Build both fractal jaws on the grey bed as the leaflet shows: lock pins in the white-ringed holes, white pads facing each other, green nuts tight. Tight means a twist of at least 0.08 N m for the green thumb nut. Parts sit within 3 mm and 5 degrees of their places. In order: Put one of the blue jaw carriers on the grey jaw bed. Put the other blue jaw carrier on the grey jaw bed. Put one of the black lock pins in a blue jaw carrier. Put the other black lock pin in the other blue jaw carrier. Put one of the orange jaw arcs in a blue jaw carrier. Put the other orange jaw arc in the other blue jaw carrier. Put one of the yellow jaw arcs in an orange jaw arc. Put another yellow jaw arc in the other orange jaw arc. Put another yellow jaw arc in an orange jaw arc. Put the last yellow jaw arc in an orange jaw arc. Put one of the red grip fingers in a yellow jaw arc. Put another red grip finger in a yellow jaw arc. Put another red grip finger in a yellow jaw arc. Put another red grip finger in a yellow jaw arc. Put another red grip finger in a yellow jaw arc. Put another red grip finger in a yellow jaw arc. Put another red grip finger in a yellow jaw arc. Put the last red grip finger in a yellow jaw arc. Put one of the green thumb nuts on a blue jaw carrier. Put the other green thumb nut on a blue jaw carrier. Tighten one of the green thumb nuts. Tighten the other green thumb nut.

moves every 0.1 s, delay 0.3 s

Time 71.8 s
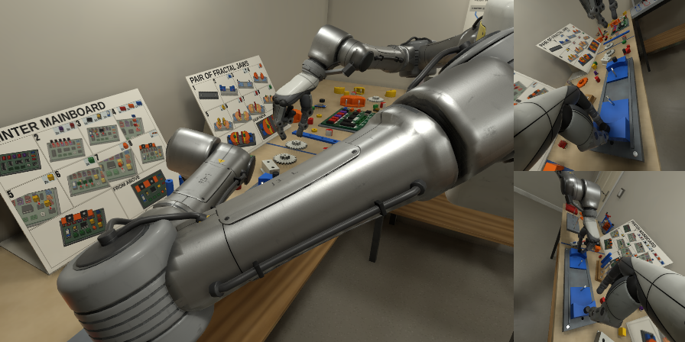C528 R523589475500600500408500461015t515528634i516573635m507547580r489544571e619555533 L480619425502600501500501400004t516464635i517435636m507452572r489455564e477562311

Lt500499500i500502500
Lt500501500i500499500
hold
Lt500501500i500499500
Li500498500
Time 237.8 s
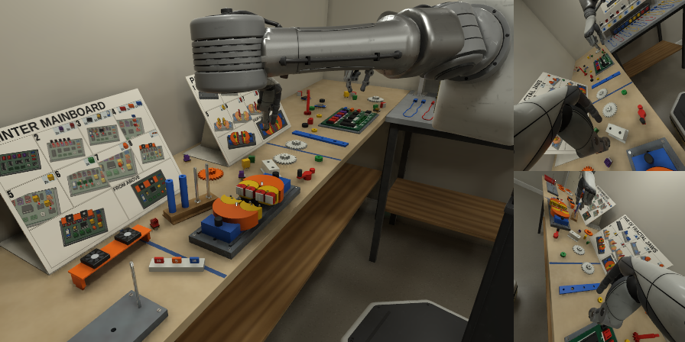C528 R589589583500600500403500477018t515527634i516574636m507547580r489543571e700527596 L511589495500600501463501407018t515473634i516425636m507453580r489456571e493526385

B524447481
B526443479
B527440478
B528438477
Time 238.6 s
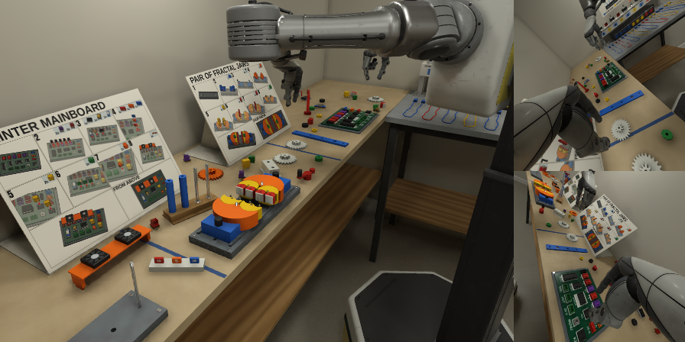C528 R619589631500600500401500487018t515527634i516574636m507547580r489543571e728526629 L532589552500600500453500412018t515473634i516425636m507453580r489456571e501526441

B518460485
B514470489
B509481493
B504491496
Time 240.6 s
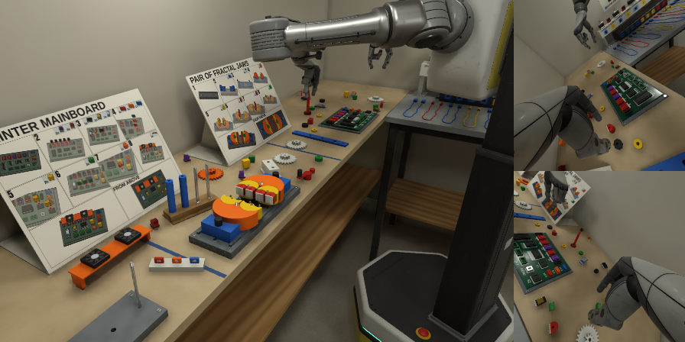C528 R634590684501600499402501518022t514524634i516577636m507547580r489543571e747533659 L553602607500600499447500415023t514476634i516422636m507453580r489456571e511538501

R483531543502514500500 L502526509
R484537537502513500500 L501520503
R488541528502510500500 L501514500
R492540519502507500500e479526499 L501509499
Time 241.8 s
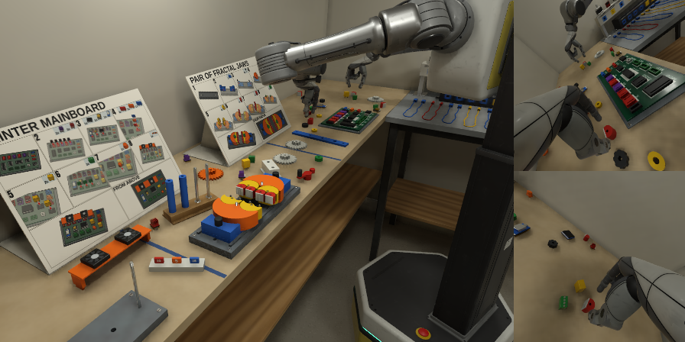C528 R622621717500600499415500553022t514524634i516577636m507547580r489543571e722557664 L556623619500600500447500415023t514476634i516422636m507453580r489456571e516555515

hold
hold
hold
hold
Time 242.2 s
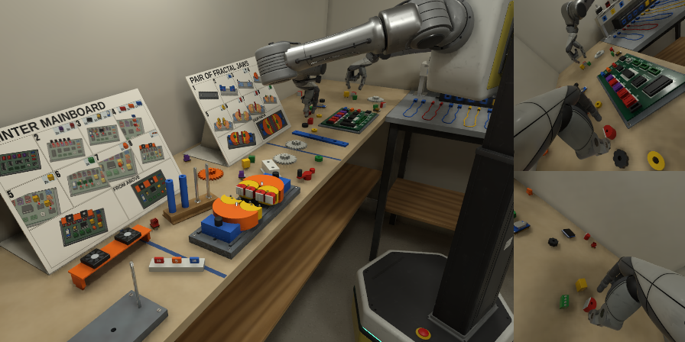C528 R622622717500600500415500553022t514524634i516577636m507547580r489543571e722559664 L556623619500600500447500415023t514476634i516422636m507453580r489456571e516555515

R501506500500501500500 L501506501500501500500
R501512500 L501512502500503500500
R500515500500501500500 L501515501
R500511500t501502500i500497500 L501512500t501497500i500503500
R500507498t501506500i500493499 L501508499t501494500i500507500
R501503498
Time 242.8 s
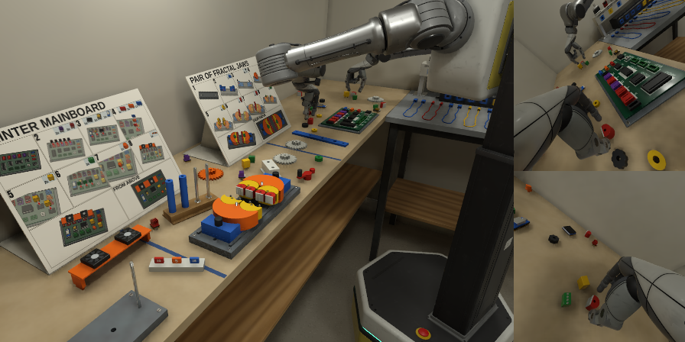C528 R622626717500600499415501553022t514524634i516577636m507547580r489543571e721560664 L556626620500600500445500417023t514476634i516422636m507453580r489456571e516556516

Rt501504500i500494500 L500501499t501495500i500507499
Rt501504500 Lt500496500i500507499
Ri500496500 Lt500496500i500506500
Rt500499500i500498500 Lt500499500i500502500
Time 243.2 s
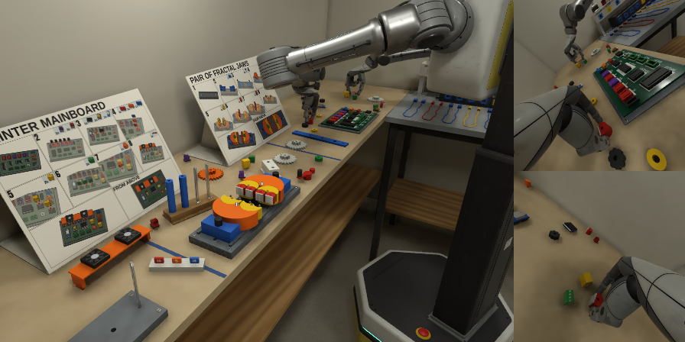C528 R622629717500600500416500554014t515529634i516571635m507547580r489543571e720562663 L556629620500600500444500417014t515471634i516428636m507453580r489456571e517558517

Rt500503499i501494498m500500499 Lt500494498i501505498m500500498r500500499
R500499499t500508498i501491497m500500496r500500497 Lt500492497i501507497m500500496r500500497
Rt501509498i501493498 Lt501490498i501509498
R500498499t501509498m500500497r500500497 Lt501491498i501508498m500500497r500500497
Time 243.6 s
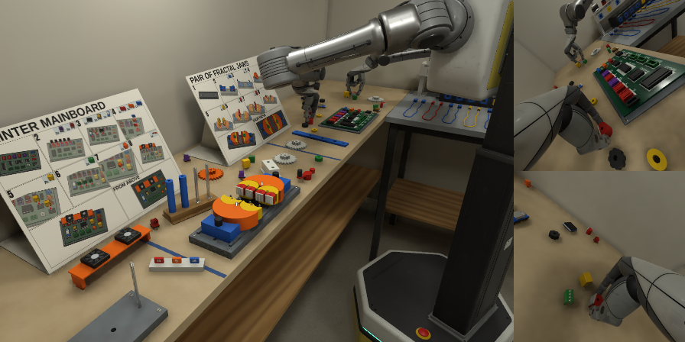C528 R622629717500600500416500554012t515530634i516569636m507547580r489543571e720563663 L556629620500600500445500417011t515470635i516432636m507453580r489456571e517558517

R500496499t501509498m500500497r500500497 L501496498t500491498m500500497r500500497
R500491499t501508498i501493498m500500497r500500497 L500492498t500492498m500500497r500500497
R501479499t501508498m500500497r500500497 L500479499e496486503
R501466498t501508498m500500497r500501497 L500465499t500492498m500500497r500499497e493476502
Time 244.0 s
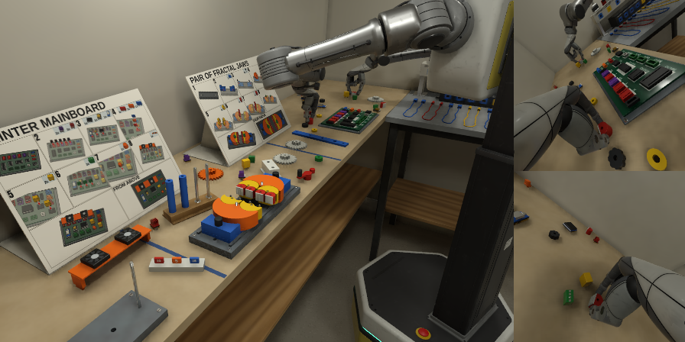C528 R622629717500600500416500554010t515531634i517568635m507548576r489543568e720563663 L556629620500600500445500417010t515468634i516432635m507452576r489456567e517559517

R500457497 L500456497500501500500e492472499
R501454494500498500500t500507498m500500497r500501498 L499456491500503500500t500492498m500500497r500499497
R502454485500493500500 L495461477500507500500
R504455474500488500500t500507498m500501497r500501498 L491467463500510499500t500491498m500499498r500499499
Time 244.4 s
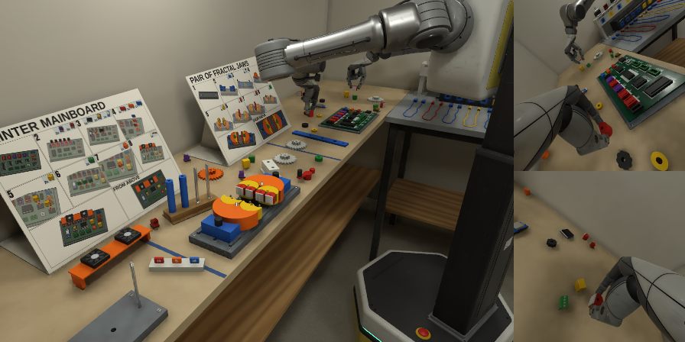C528 R622619717500600500416500554010t515531634i517568635m507548572r489544564e722559664 L556619620500600500445500417010t515469634i516432635m507452572r489456564e515553517

R506456465500484500500 L488473453500513499500
R507457460499481500500 L487477448499515500500
R507460459499480499500 L486480446499515500500
R507461459499480500500e512471499 L486481447499515499500t500492498
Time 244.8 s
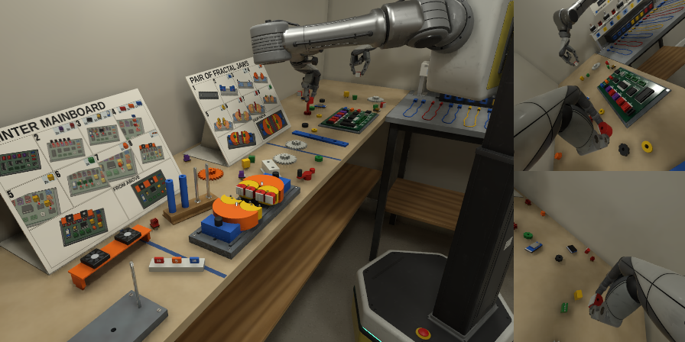C528 R623601710500600501410499544011t515531634i517568635m507548569r489545561e727548665 L553604609500600501436501423010t515468634i516432635m507452569r489454561e512541509

R507460459499480500500 L486481447499516499500t500492498
R507461461499480500500 L486481449498515500500t500492498
R506467467498483499500 L488484457498513500500t500492498
R505476475498487499500 L492488467499510499500t500492498
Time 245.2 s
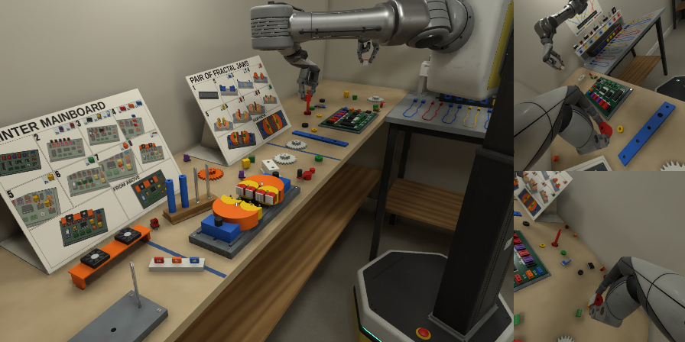C528 R626584693500600501401499517011t515531634i517568635m507549568r489546561e735536665 L547595587500600502421501439011t515468634i516432635m507451569r489454561e512529490

R502487486 L496494482t500492498
R501495495 L498498493t500492498
L500499499499501500500t500492498
Lt500492498
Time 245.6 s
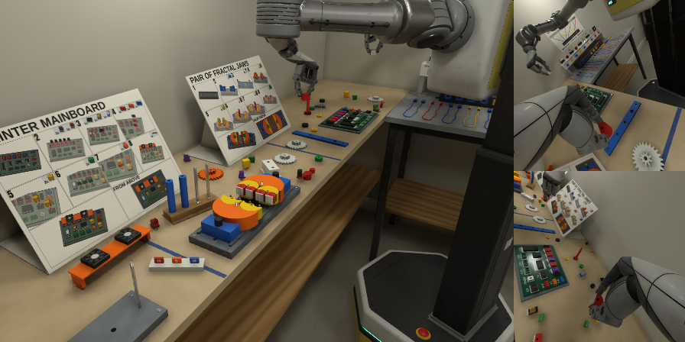C528 R628572680500600501400500495011t515531634i517568635m507549568r489546561e739528664 L543590571500600502412501452011t515468634i516432635m507451569r489454561e515520477

L501499500499500500500t500492498
Lt500492498 B499504501
Lt500492498 B497511504
Lt500492498 B494519507
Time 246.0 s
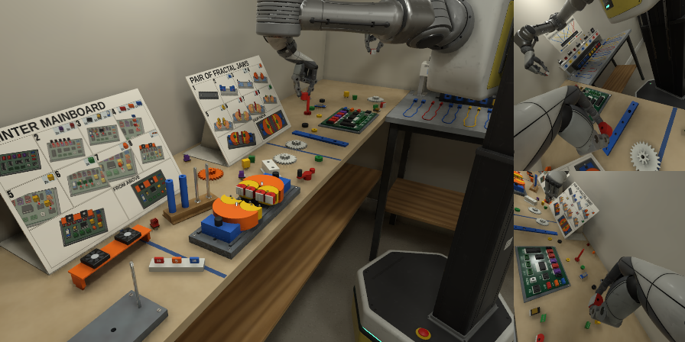C528 R628572680500600500400500495011t515531634i517568635m507549568r489546561e738527664 L542589570500600501412500453011t515468634i516432635m507451569r489454561e515520476

Lt500492498 B492526510
Lt500492498 B490534513
Lt500492498 B487541516
L500500498t500492498 B485547519
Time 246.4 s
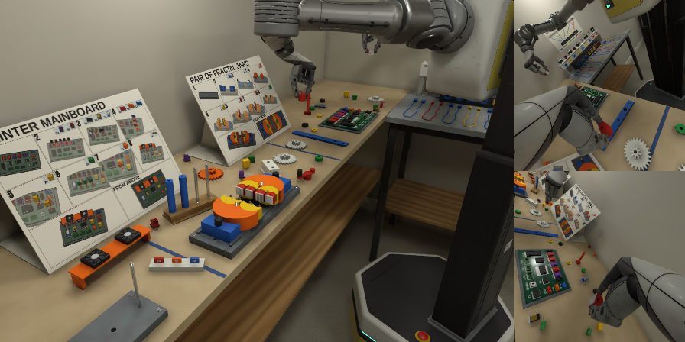C528 R624572677500600499400500494011t515531634i517568635m507549568r489546561e735527661 L540589566500600500412500452011t515468634i516432635m507451569r489454561e513520471

Lt500492498 B484553521
Lt500492498 B482559523
Lt500492498 B480563525
Lt500492498 B479565526
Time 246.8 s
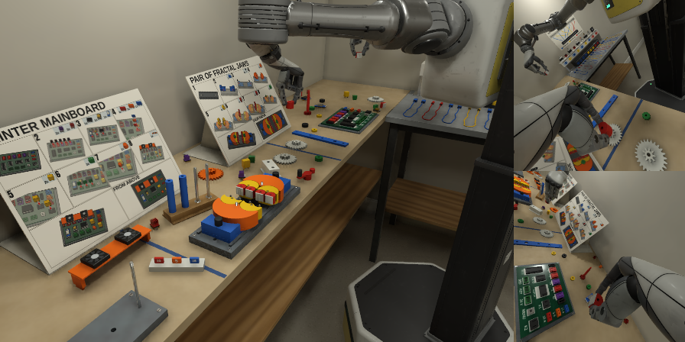C528 R605572657500600500401500489011t515531634i517568635m507549568r489546561e719527650 L526589543500600500415500447011t515468634i516432635m507451569r489454561e506520450

Lt500492498 B478568527
Lt500492498 B478570527
Lt500492498 B477571528
Lt500492498 B477570528
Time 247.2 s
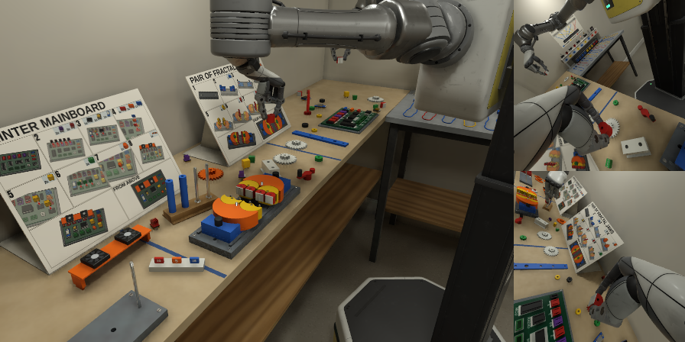C528 R579572629500600500402500482011t515531634i517568635m507549568r489546561e694527631 L510590509500600500419500441011t515468634i516432635m507451569r489454561e496520416

Lt500492498 B478569528
Lt500492498 B479567526
Lt500492498 B480564525
Lt500492498 B481560524
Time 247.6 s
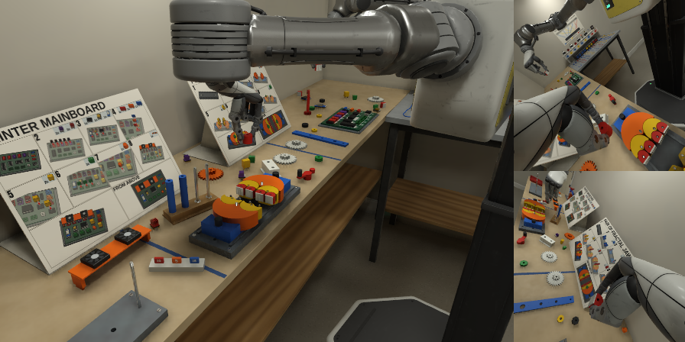C528 R554572596500600500404500474011t515531634i517568635m507549568r489546561e669527607 L494590470500600500424500435011t515468634i516432635m507451569r489454561e488520377

Lt500492498 B483556522
Lt500492498 B484551520
R502500501 Lt500492498 B486545517
Lt499492498 B488537515
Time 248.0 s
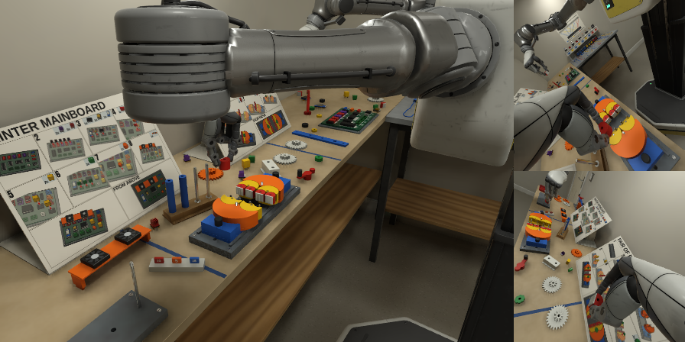C528 R533572564501600500406501467011t515531634i517568635m507549568r489546561e646527583 L483590435500600500429500430011t515468634i516432635m507451569r489454561e484520341

Lt499492498 B491530512
Lt499492498 B493523509
Lt499492498 B496515506
L501499501t499492498 B498507503
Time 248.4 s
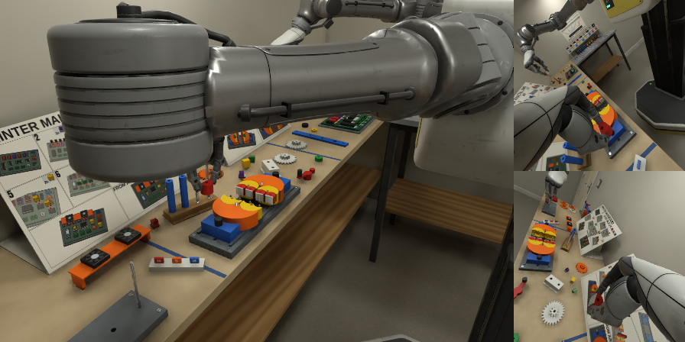C528 R521572542501600500407501462011t515531634i517568635m507549568r489546561e632527565 L477590410500600500433501426011t515468634i516432635m507451569r489454561e482520315

Lt499492498
Lt499492498
Lt499492498
Lt499492498
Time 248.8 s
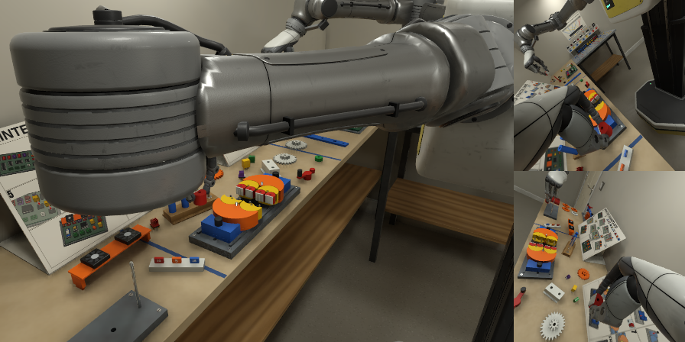C528 R517572535501600500408501461011t515531634i517568635m507549568r489546561e627527559 L475590403500600500434501425011t515468634i516432635m507451569r489454561e482520305

Lt499492498
Lt499492498
Lt499492498
Lt499492498
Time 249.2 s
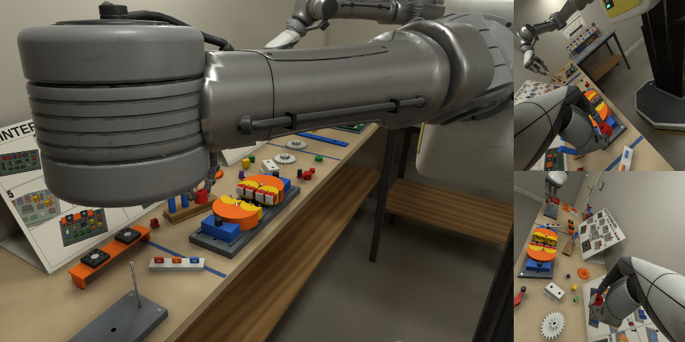C528 R518572536500600500408500461011t515531634i517568635m507549568r489546561e627527559 L475589403500600500434500425011t515468634i516432635m507451569r489454561e482520305

Lt499492498
Lt499492498
L503501504500505500500t499492498
L507505517500516500500t499492498
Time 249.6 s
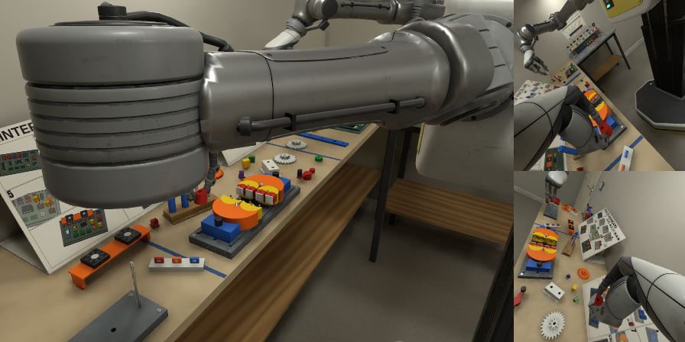C528 R518572536500600500408500461011t515531634i517568635m507549568r489546561e627527559 L475589403500600500434500425011t515468634i516432635m507451569r489454561e482520305

L511509528500526500500t499492498
L513511534500531500500t499492498
L513511535500532500500t499492498
L514511535500532500500t499492498e477523562
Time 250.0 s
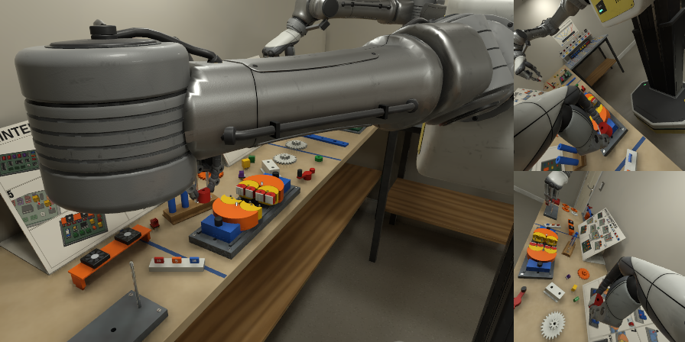C528 R518572536500600500408500461011t515531634i517568635m507549568r489546561e627527559 L477591408500600500423500436011t515468634i516432635m507451569r489454561e479523309

L515511534500532500500t499492498e481519565
L515511534500532500500t499492498
L514511535500532500500t499492498
L514511535500532500500t499492498
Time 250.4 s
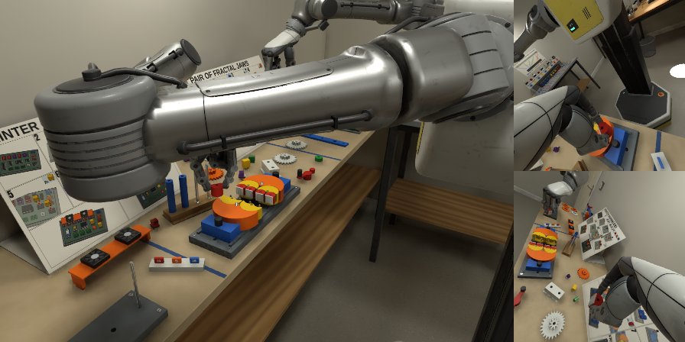C528 R518572536500600500408500461011t515531634i517568635m507549568r489546561e627527559 L482596423501600500403501478011t515468634i516432635m507451569r489454561e468534332

L513512534500532500500t499492498
L513514531500530500500t499492498
L512516527500526501500t499492498
L508516518500518501500t499492498i501509498e507508538
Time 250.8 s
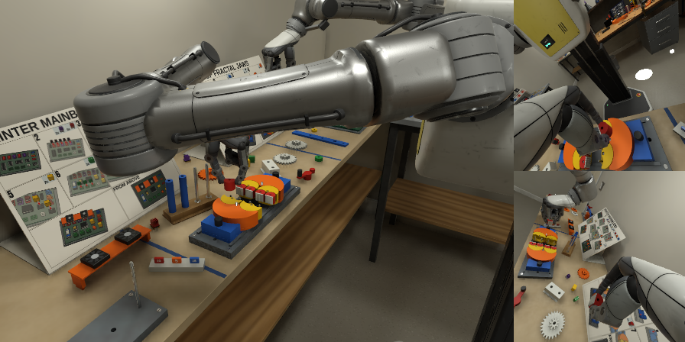C528 R518572536500600500408500461011t515531634i517568635m507549568r489546561e627527559 L488601437502600499403502525011t515468634i516432635m507451569r489454561e464541358

L505515510500511501500t499492498e506507523
L502512503t499492498e504506511
L501509500501502501500t499492498e502505505
L500506499t499492498
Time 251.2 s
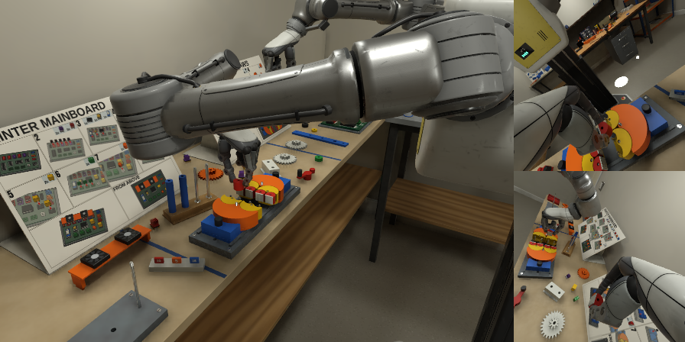C528 R518572536500600500408500461011t515531634i517568635m507549568r489546561e627527559 L492608448502600498416503555011t515468634i516432636m507451569r489454561e466546379

L500504499t499492498
L500502499t499492498
L501501499t499492498
Lt499492498
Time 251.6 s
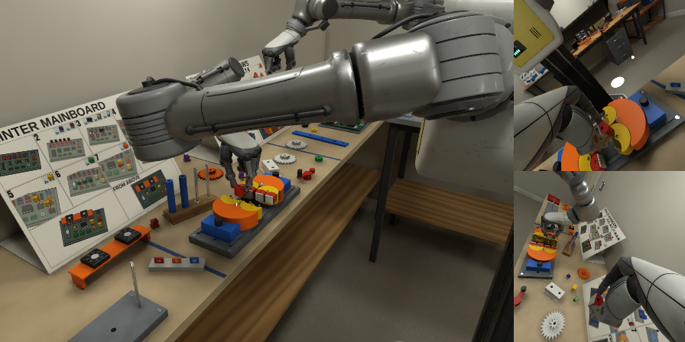C528 R518572536500600500408500461011t515531634i517568635m507549568r489546561e627527559 L492612449501600499418502558011t515468634i516432636m507451569r489454561e467548382

Lt499492498
Lt499492498
Lt499492498
Lt499492498
Lt499492498
L500500497t499492498
Lt499492498
L500499498t499492498
Lt499492498
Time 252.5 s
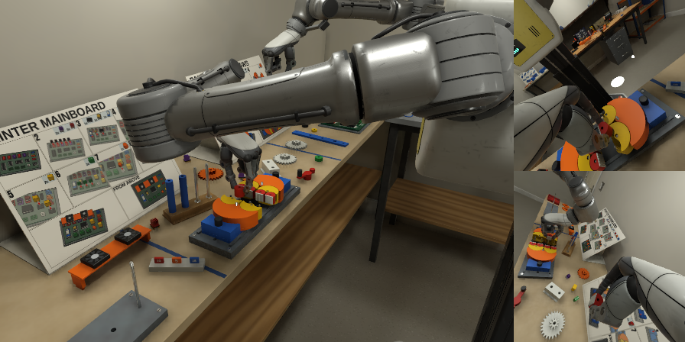C528 R518572536500600500408500461011t515531634i517568635m507549568r489546561e627527559 L492612449501600499418501558011t515468634i516432636m507451569r489454561e467549382

Lt499492498
Lt499492498
L501500499500501500500t499492498
L501502500500502500500t499492498
L501502500500502500500t499492498
L501502500t499492498
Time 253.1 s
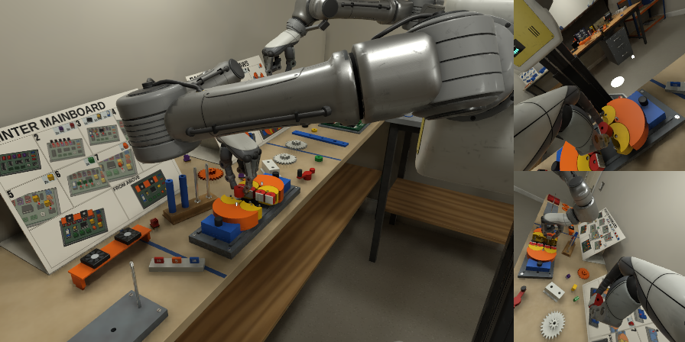C528 R518572536500600500408500461011t515531634i517568635m507549568r489546561e627527559 L492612448501600499418501558011t515468634i516432636m507451569r489454561e467549382

L500501499500501500500t499492498
Lt499492498
Lt499492498
Lt499492498
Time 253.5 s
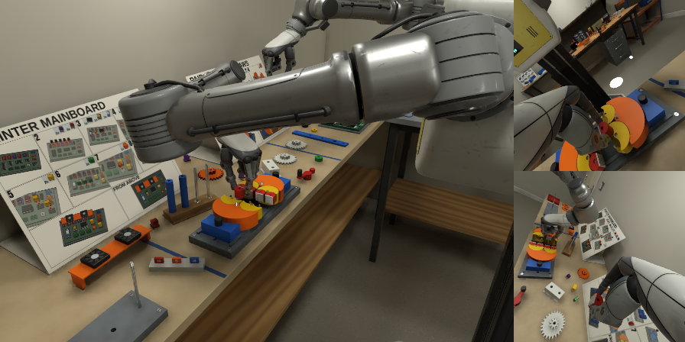C528 R518572536500600500408500461011t515531634i517568635m507549568r489546561e627527559 L492613449501600498420502559011t515468634i516432636m507451569r489454561e468549383

Lt499492498
L501501499t498492498
L501503499500501500500t498492498
L501505499t498492498
L500505499t498492498
Lt498492498
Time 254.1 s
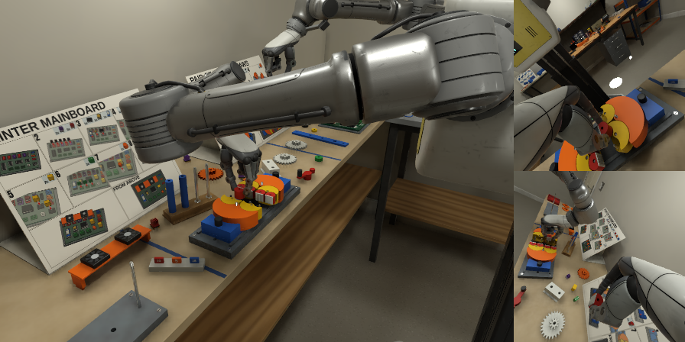C528 R518572536500600500408500461011t515531634i517568635m507549568r489546561e627527559 L492614449501600498420502560011t515468634i516432636m507451569r489454561e468550383

Lt498492498
Lt498492498
Lt498492498
Lt498492498
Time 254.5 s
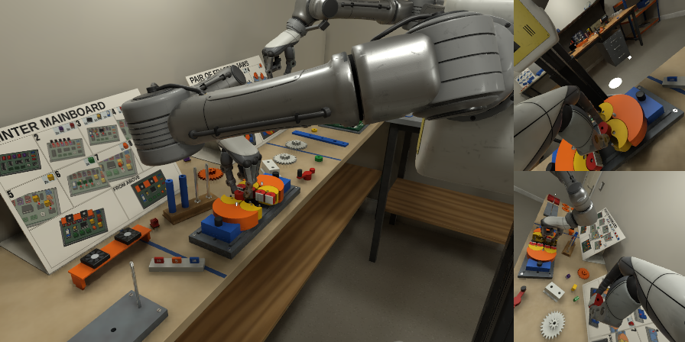C528 R518572536500600500408500461011t515531634i517568635m507549568r489546561e627527559 L492616449501600498420502561011t515468634i516432636m507451569r489454561e468551383

L501500498501501500500t498492498
L501501499501502500500t498492498i502509497
Lt498492498
Lt498493499i501507498
Lt499497499i500503499
Lt500499500i499499501
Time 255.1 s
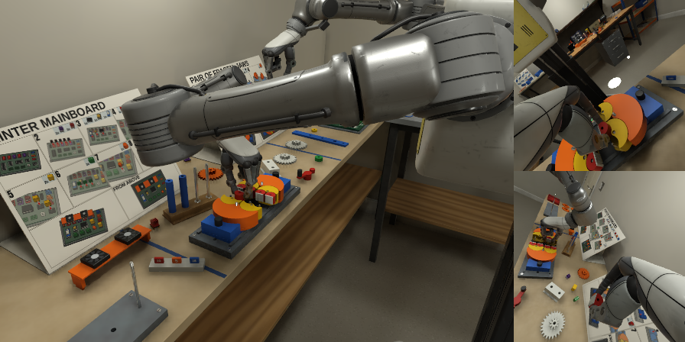C528 R518572536500600500408500461011t515531634i517568635m507549568r489546561e627527559 L492616449501600499421501562011t515469634i517433635m507451569r489454561e468551383

Lt500500499i500499500
Li500499500
Lt500501500
Lt500502500i500498500
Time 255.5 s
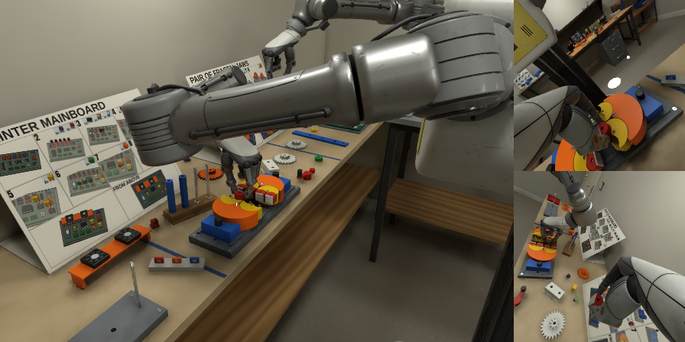C528 R518572536500600500408500461011t515531634i517568635m507549568r489546561e627527559 L492616449501600499422501562012t515470634i516431636m507451569r489454561e468551384

Lt499506500i499493500m500500502r500501502
Lm500499504r500501505
Lt500503500i500495500m500501507r500502507
Lm500501505r500501506
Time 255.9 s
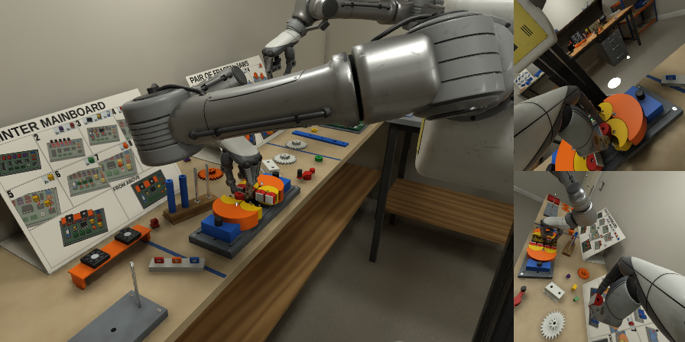C528 R518572536500600500408500461011t515531634i517568635m507549568r489546561e627527559 L492616449501600499422501562015t515471634i517429636m507451569r489454561e468551384

Lm499500503r500501504
R500499497500499500500 Lm499500502r500500503
R497504484500490500500 Lm500500502
R493510467500479500500 Lm500500502
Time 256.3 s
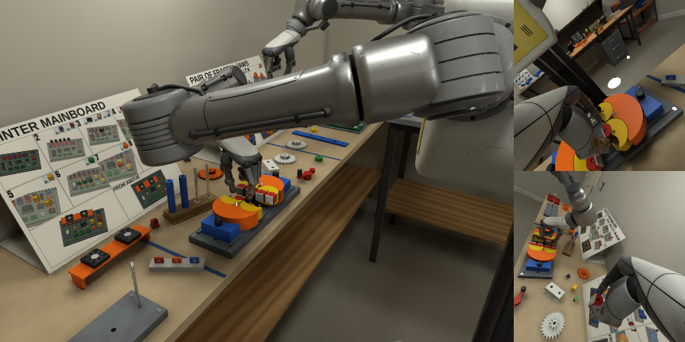C528 R518572536500600500408500461011t515531634i517568635m507549568r489546561e627527559 L492616449501600499422501562022t514475634i516423636m507452576r489456569e468551384

R491515455500471500500 Lm500500502
R490517451500467500500 Lm500500502
R490517450500466500500 L500497498
R489516450499467500500 L501495498m500501501
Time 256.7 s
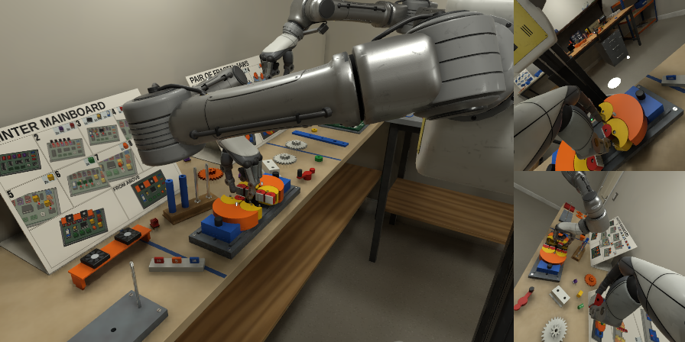C528 R516575528500600500418500443011t515531634i517568635m507549568r489546561e623530559 L492616449501600499422501562022t514475634i517423636m507452578r489456571e468551384

R490516450499467500500 L501490499e498488503
R490516449500467500500 L500484499e496478504
R490516450500467500500 L497475494500496500500e493473494
R490517450499467500500 L493468487500489500500
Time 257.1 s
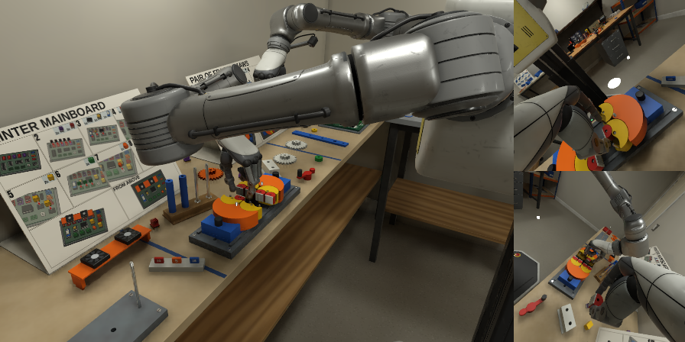C528 R512583507500600500454500411011t515531634i517568635m507549568r489546561e606538557 L492615449501600499422501562022t514475634i517423636m507453580r489456571e468551383

R489516450499468500500 L487471478500480500500
R489516449500468500500 L482479469500471499500
R490516449500467500500e444508464 L479486464500467499500
R490516450500467500500 L479489463500466500500e500495438
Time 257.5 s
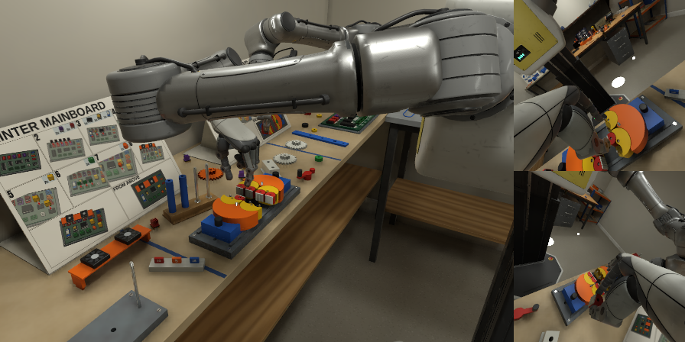C528 R507590487500600499501499400011t515531634i517568635m507549568r489546561e585546550 L490605446500600499416501554021t514475634i517423636m507453580r489456571e465541380

R490516451500467500500 L479490463500465500500
R491517452500468500500 L479490464500466500500
R491517455500470500500 L479489465500466500500
R493518460500473500500 L480489465500466500500
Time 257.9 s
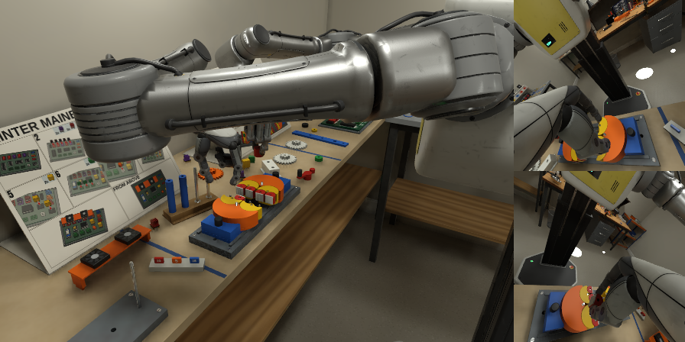C528 R503597466501600499547498412011t515531634i517568635m507549568r489546561e563550536 L481599432500600500400500509021t514475634i517423636m507453580r489456571e463536356

R495517471500480501500 L480490465500466500500
R498516482500488501500 L480490466500466500500e521478451
R500514492500494501500 L480489467500467500500
R501511497500497501500 L480489467500467501500
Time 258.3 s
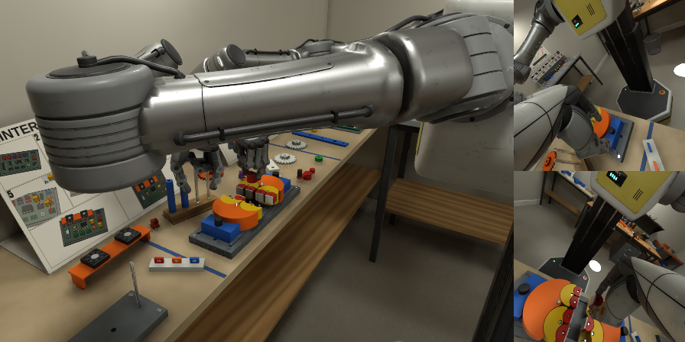C528 R499605448502600499579497439011t515531634i517568635m507549568r489546561e545554515 L472595417501600500408500460021t514475634i517423636m507453580r489456571e468531330

R501508500 L482490469500469501500
R501505500 L485491472500473500500
R501503500 L491494483500483500500
R501502501 L497497494
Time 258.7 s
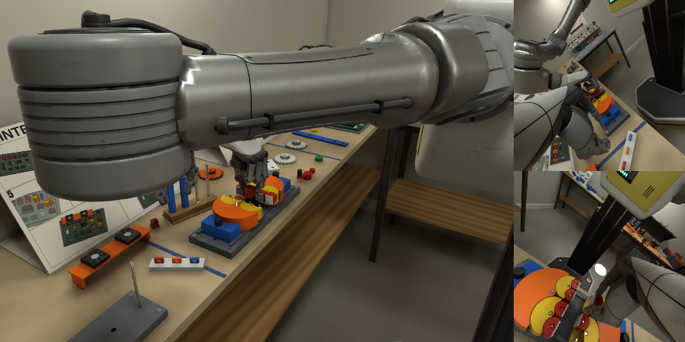C528 R498611444502600499584498446011t515531634i517568635m507549568r489546561e542556508 L463591403500600500438500422021t514475634i517423636m507453580r489456571e479521310

hold
L501500501
R502499500
hold
